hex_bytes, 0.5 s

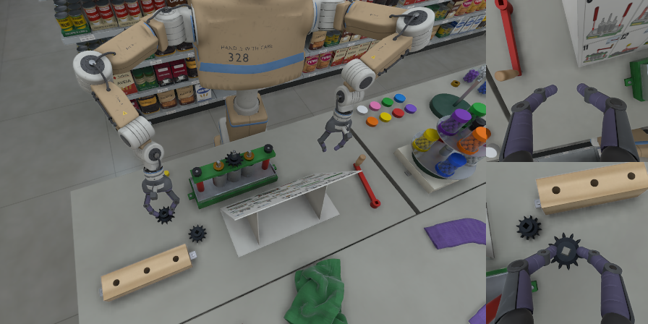R -245 846 334, 6 88 -47, -99 0 -14, 30, tips 0 -23 145, 0 23 147. L 367 797 586, 3 98 -19, -99 0 -16, 31, tips 0 24 146, 0 -23 146. Base. Camera 944, 3 84 54, 100 -3 0

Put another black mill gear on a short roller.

94035E4799D387B4B7E0C8008008008008008008017FC802800800800C04800800800800800800800800800
